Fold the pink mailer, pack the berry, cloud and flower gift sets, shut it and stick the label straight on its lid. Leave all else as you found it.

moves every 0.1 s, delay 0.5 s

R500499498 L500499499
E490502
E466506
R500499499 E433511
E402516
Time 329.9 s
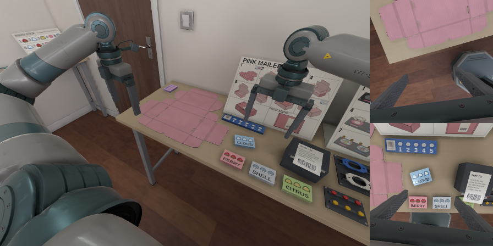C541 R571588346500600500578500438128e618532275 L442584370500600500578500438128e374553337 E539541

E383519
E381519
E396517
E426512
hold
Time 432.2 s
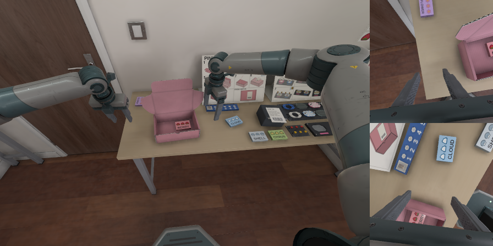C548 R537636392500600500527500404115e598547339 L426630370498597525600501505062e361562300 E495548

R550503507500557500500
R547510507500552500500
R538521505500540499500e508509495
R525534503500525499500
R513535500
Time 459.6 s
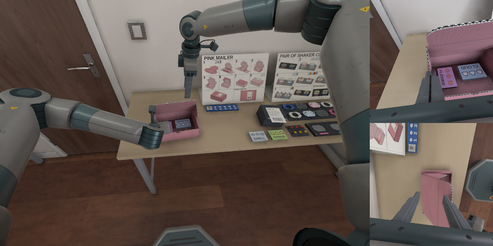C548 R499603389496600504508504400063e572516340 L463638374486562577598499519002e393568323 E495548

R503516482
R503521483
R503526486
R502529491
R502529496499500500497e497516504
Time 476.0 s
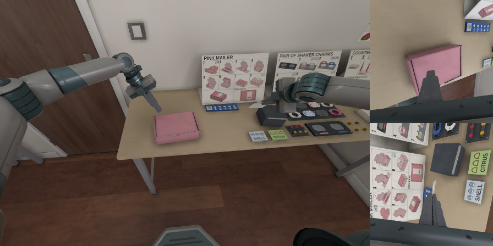C548 R593616388499577564501564423000e655545288 L468628386544590494589458516000e388560322 E495548

R423499495500496500500e447497552
R423498495500496500500e442498550
R424498495500496500500e438498547
R424499495500496500500e438499543
R424498496e436500540
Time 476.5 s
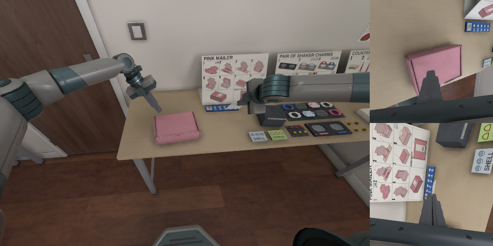C548 R563616387496577564505564424000e640542309 L468629386544590494589458516000e388560322 E495548

R424499496500496501500e432501536
R424498495
R425500495501496500500
R431509495501496500500
R441518495500496500500
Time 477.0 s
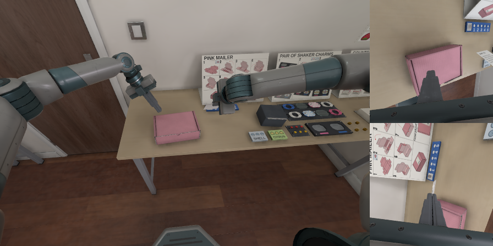C548 R533616385493577564509564424000e618540329 L468628386544590494589458516000e388560321 E495548

R461517497
R479510498
R492503499501499501500
R498500498
hold
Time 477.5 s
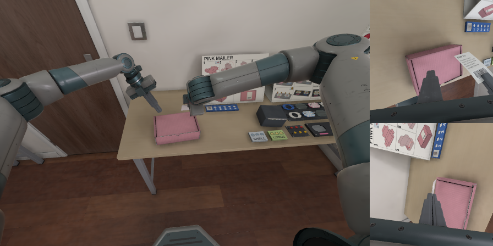C548 R501618384490577563513564424000e587543343 L469629386544590494589457516000e388560321 E495548

hold
R501505499e499501500
R501510499
R501512495
R502513491
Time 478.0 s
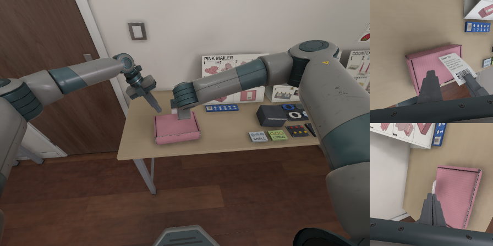C548 R493621383488576563514564425000e582546344 L469629386544590494589457516000e388560321 E495548

R503517484
R504521479 L503500499
R504523479 L516507502
R503522482 L532515505
R503523486 L544522507
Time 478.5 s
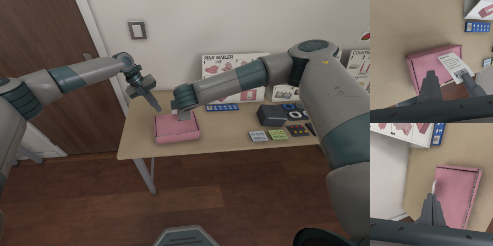C548 R493623383488576563514565425000e582546344 L469628386544590494589457516000e388560321 E495548

R503523489 L549526508500499500500e544514518
R502522492 L549530508
R501518494 L545531507
R501514496 L531524504
R501510497 L517514502
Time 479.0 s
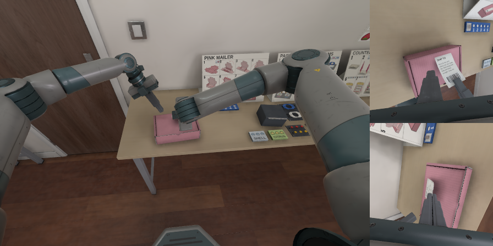C548 R494631377488576563514565425000e582552344 L472630387544590494589457516000e392561323 E495548

L507510500
L502510499
L501509499
L500506499
L500500498
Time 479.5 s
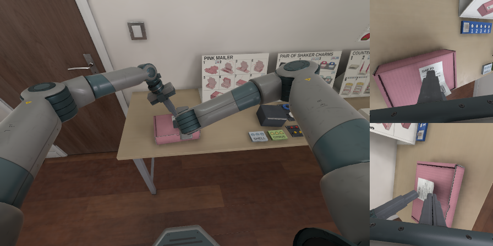C548 R495640373488576563514565425000e581559344 L490642390544590493589458517000e407568329 E495548

L501495495
L503494482
L506496469
L505503470
R499498499500500500510 L503509479
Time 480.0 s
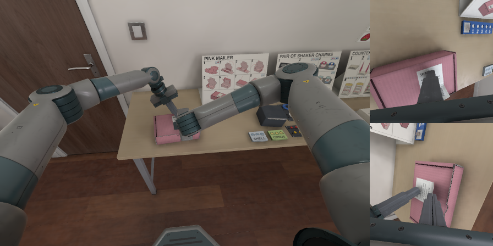C548 R495641374488576564514565425000e582561344 L492645391544589494589457516000e409570329 E495548

L501510489
hold
R500500500
R500500499
R501498495
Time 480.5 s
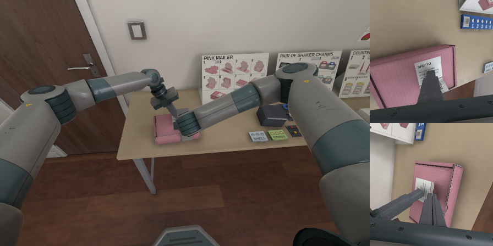C548 R495642373488576563514565425000e581560344 L493644384544590494589458516000e404569327 E495548

R502496490
R503494484e498497500
R505492478
R513486471 L501500495
R523480467499500500520 L501494491e501493502
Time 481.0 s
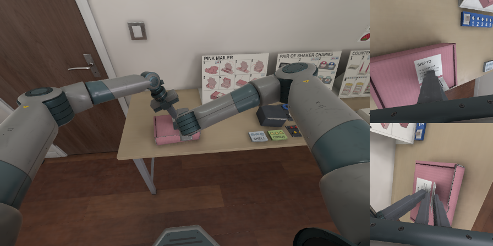C548 R495642374488577563514564425010e581561344 L493645383544589496589457516000e403570327 E495548

R539474473496500499500 L504493477e493492499
R554471482493500498532 L507494465
R564469490491500498500e568462476 L506501468e489497496
R568469495489501498520e574459469 L504510478e495506497
R569469500488501498500e574460462 L502511489e501509499
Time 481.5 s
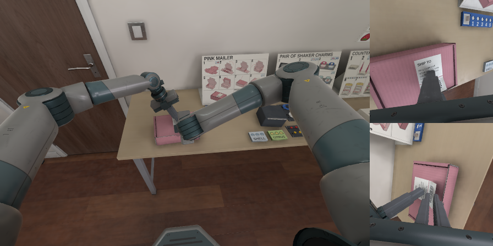C548 R497640367488576563514564425010e582560344 L493645382544589495589457516000e403570327 E495548

R568469505488501498520e573463456
R568468508488500498500e567467452 L500499496
R564469509489500498500 L500490497
R546477507492500499500 L500477497
R525486503 L497466498500500501518
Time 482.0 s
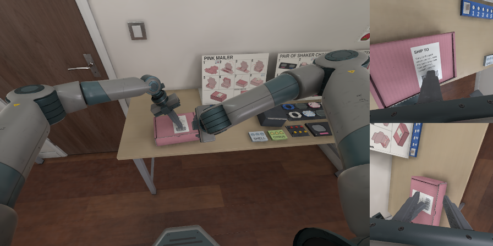C548 R517629360489582557515558420070e603548337 L495645373544590495589458516000e399567326 E495548

L480464496501500503500
L462469492501499506534
L447474490502499508500e467472486
L442476488503499509518
L441476486503499510500
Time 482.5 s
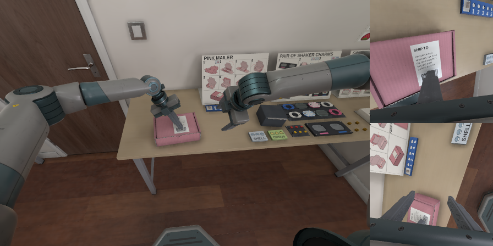C548 R542617363492590543516544412090e629536320 L495643372544590494589457516000e398567326 E495548

L441476484503498511517
L442474482502498511500
L443473479502499511518e467473476
L445472477502499510500e469473475
R500499499 L449473476502499510500e471475475
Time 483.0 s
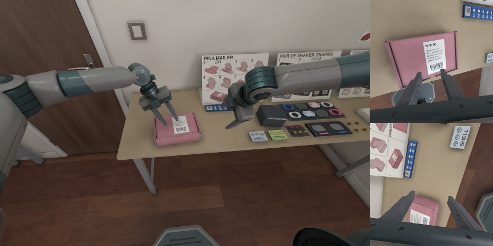C548 R545616364492590542516543411090e631535318 L482631369537593497592464517054e388557322 E495548

L463480482e479483481
L479488489
L491495495500500502500
hold
L500499499
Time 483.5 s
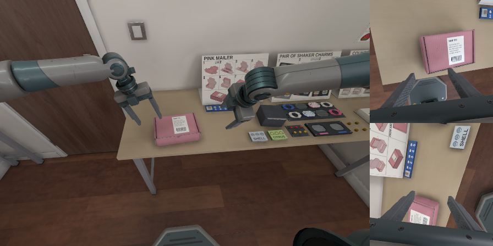C548 R545616364492590542516543411090e631535318 L459621363523597502596477517089e374546312 E495548

hold
hold
hold
hold
R501500498
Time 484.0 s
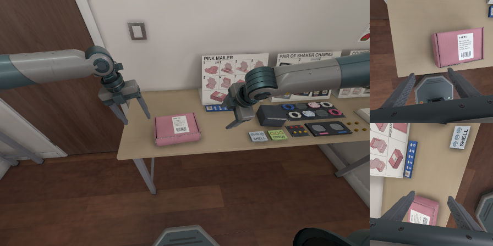C548 R545616364492590542516543411090e631535318 L449616358518598503597482518089e368541307 E495548

hold
L500499498
R500499499
hold
L500499499
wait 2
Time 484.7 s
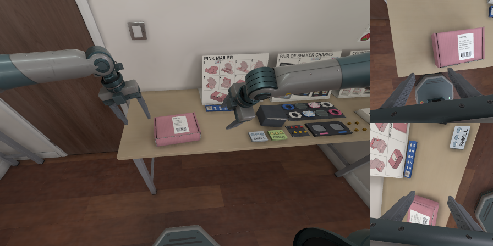C548 R545616363492590542516543411090e631535318 L449616358517598503597482518089e368541307 E495548

hold
hold
hold
hold
hold
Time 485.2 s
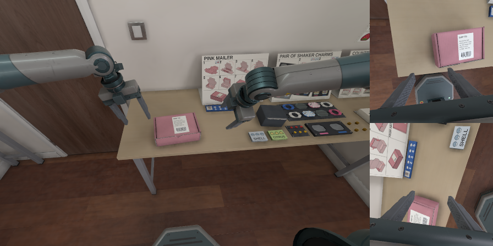C548 R545616364492590542516543411090e631535318 L449616358517598503597482518089e368541307 E495548

hold
hold
hold
hold
hold
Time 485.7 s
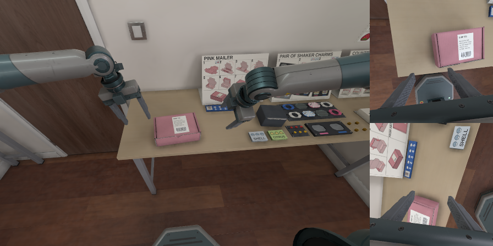C548 R545616364492590542516543411090e631535318 L449616358517598503597482518089e368541307 E495548

done
